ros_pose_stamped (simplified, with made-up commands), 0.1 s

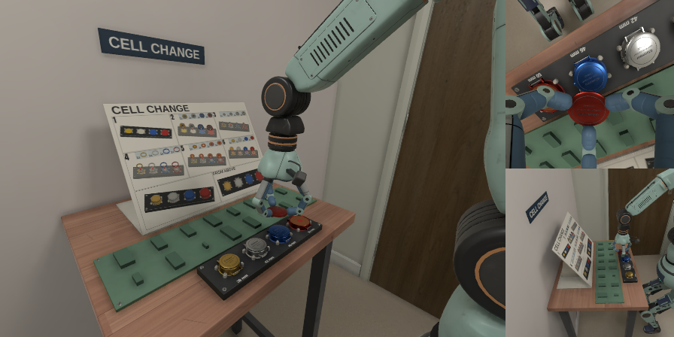R 320 21 920, 1 1 -100, 86 52 1, 42, tips 0 -31 133, 24 14 132, -25 13 132. Base. Camera 27 396 1179, 67 -67 -31, -70 -71 3
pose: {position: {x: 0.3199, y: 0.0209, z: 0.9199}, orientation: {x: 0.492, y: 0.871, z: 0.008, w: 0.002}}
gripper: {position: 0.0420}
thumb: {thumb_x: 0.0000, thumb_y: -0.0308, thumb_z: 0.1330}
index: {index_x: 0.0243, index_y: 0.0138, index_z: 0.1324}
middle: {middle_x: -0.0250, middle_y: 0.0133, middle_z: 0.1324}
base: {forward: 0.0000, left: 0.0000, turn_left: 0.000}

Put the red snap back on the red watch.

pose: {position: {x: 0.3016, y: -0.0213, z: 0.9135}, orientation: {x: 0.348, y: 0.938, z: 0.000, w: 0.003}}
gripper: {position: 0.0273}
thumb: {thumb_x: 0.0000, thumb_y: -0.0294, thumb_z: 0.1329}
index: {index_x: 0.0216, index_y: 0.0120, index_z: 0.1313}
middle: {middle_x: -0.0210, middle_y: 0.0116, middle_z: 0.1310}
base: {forward: -0.0002, left: -0.0001, turn_left: 0.000}
